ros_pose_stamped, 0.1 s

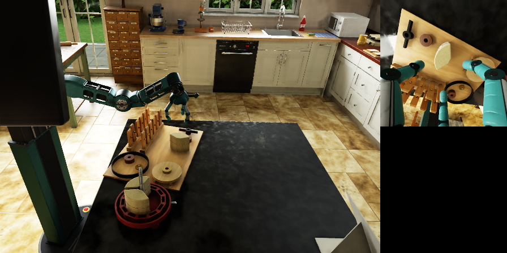R 634 213 223, 0 0 -100, -9 -100 0, 89, tips 0 -53 152, 46 26 152, -46 26 152. Base. Camera 977 -1010 952, -19 83 -53, 97 24 2
pose: {position: {x: 0.6336, y: 0.2127, z: 0.2229}, orientation: {x: 0.999, y: -0.044, z: 0.000, w: 0.001}}
gripper: {position: 0.0888}
thumb: {thumb_x: 0.0000, thumb_y: -0.0527, thumb_z: 0.1523}
index: {index_x: 0.0458, index_y: 0.0264, index_z: 0.1524}
middle: {middle_x: -0.0455, middle_y: 0.0263, middle_z: 0.1523}
base: {forward: 0.0000, left: 0.0000, turn_left: 0.000}

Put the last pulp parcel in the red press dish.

pose: {position: {x: 0.6337, y: 0.2128, z: 0.1997}, orientation: {x: 0.999, y: -0.044, z: 0.000, w: 0.001}}
gripper: {position: 0.0893}
thumb: {thumb_x: 0.0000, thumb_y: -0.0528, thumb_z: 0.1523}
index: {index_x: 0.0455, index_y: 0.0261, index_z: 0.1523}
middle: {middle_x: -0.0460, middle_y: 0.0268, middle_z: 0.1523}
base: {forward: -0.0002, left: 0.0000, turn_left: 0.001}
